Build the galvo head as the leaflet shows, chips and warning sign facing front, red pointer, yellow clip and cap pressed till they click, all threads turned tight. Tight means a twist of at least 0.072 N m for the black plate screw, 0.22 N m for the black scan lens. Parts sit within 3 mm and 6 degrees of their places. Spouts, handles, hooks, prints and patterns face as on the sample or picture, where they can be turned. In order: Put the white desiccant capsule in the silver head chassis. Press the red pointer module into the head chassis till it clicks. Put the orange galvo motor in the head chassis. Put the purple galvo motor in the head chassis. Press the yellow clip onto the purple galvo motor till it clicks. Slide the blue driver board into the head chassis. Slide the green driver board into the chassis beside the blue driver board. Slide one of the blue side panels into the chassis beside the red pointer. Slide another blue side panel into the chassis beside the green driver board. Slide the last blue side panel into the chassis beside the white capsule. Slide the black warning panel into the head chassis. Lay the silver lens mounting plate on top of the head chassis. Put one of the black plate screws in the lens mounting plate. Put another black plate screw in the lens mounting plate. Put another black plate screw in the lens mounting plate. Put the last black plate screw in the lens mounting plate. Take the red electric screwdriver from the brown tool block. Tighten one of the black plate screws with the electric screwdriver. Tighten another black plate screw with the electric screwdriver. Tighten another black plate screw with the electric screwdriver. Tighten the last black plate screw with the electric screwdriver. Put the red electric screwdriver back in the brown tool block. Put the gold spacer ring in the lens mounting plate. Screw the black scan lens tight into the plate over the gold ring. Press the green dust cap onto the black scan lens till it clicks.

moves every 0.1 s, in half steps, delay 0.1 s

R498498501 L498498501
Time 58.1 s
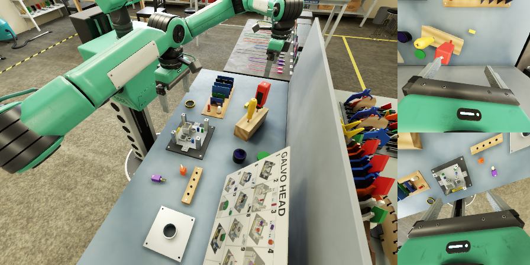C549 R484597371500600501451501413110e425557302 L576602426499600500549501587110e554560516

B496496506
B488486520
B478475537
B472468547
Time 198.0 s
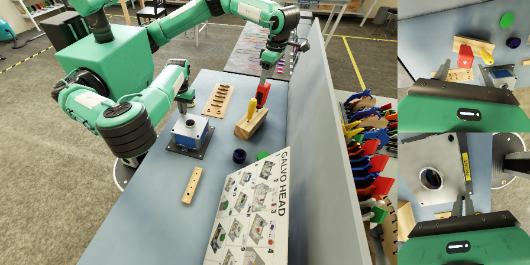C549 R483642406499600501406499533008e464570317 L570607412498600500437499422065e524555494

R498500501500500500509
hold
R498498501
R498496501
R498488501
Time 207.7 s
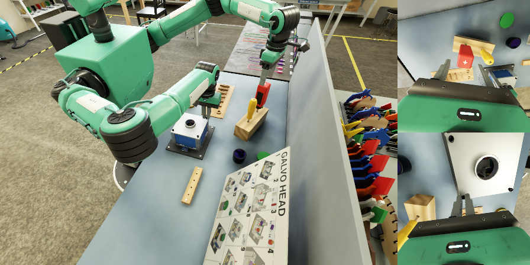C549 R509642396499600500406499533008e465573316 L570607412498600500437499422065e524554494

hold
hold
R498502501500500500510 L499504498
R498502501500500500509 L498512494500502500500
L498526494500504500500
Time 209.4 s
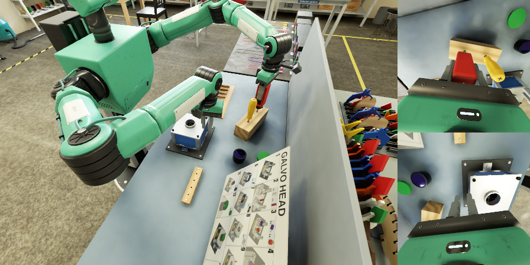C549 R510635369499600501401499516017e446574299 L569625411498600500436499423042e527562494

R499494398499478498540 L499498503500500500490
R501494396499480498525 L499498503500500500490
R501494396498480501500e449510472 L497496503
R501494397498478501500e456508478 L498488501
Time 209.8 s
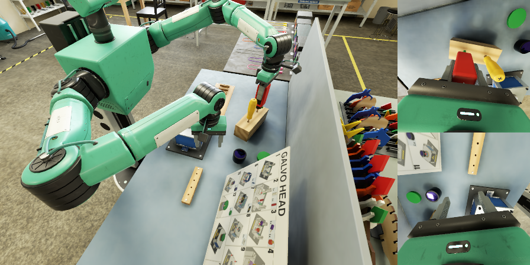C549 R510634346500600501400500500074e433578291 L570625411498600500436499423042e527562494

R501494402500478500500e459510481 L499474503
R498502413500482500500 L497452503
R498508429499486498500 L496434501
R499512451497490499500 L496420501
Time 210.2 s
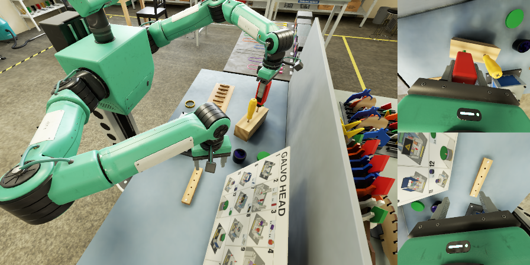C549 R510635325500600501401500485074e424580287 L570619411498600501436499423042e526559494

R501510472 L496418501
R499504492500498500500 L494420502
R498500501 L488426502
L469438496
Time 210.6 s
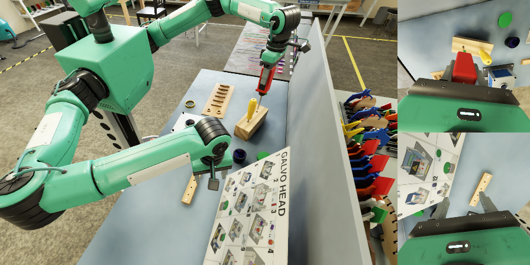C549 R510637319500600501402500481074e423582287 L569602411498600501436499423042e523552492

L447458489500498500500
L426478484500496500500e486474503
L410490480500496500500e485472505
L400494477500496500500
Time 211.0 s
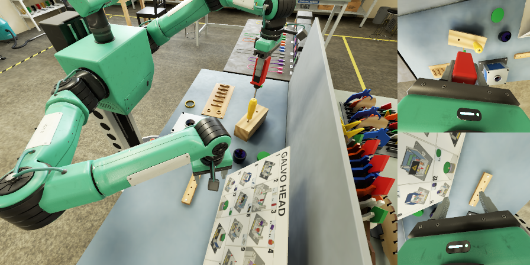C549 R510637319500600501402500481074e423581287 L556595407498600501438500422042e519546494

L398494477498496501500
L398494475498494501500
L396494476
L396496476500496500500
